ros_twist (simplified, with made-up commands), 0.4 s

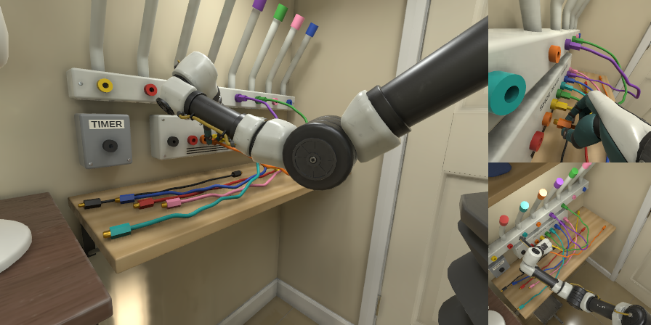R 611 -469 904, 42 -28 -86, -43 -90 8, 5, tips 14 32 125, 16 59 126, 7 45 63, -10 43 55, -22 42 51. Base. Camera 258 113 979, 40 -90 -20, -91 -41 3

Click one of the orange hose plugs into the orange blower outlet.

twist: {linear: {x: 0.008, y: -0.003, z: -0.001}, angular: {x: 0.01, y: 0.03, z: -0.02}}
gripper: {position: 0.000}
thumb: {thumb_x: 0.000, thumb_y: 0.000, thumb_z: 0.000}
index: {index_x: 0.000, index_y: 0.000, index_z: 0.000}
middle: {middle_x: 0.000, middle_y: 0.000, middle_z: 0.000}
ring: {ring_x: 0.000, ring_y: 0.000, ring_z: 0.000}
little: {little_x: 0.000, little_y: 0.000, little_z: 0.000}
cmd_vel: {linear: {x: 0.000, y: 0.000}, angular: {z: 0.000}}
